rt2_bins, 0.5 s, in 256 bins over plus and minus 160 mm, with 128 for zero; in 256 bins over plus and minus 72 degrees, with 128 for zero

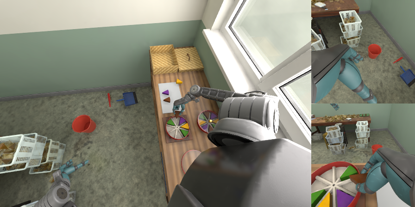R 203 -400 92, -24 54 -81, 91 40 0, 16, tips 15 24 125, 15 67 126, 7 44 66, -10 42 59. L 537 195 230, 9 -58 -81, -81 -52 29, 96, tips 15 12 123, 21 -106 124, 4 -106 125, -13 -107 122. Base. Camera 192 -52 910, 22 -37 -90, -86 -52 0

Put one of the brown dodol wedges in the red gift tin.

0 117 149 128 127 128 150 250 128 128 128 128 128 128 128 128 128 128 128 128 128 128 128 128 128 128 0 128 128 128 128 128 128 128 128 128 128 128 128 128 128 128
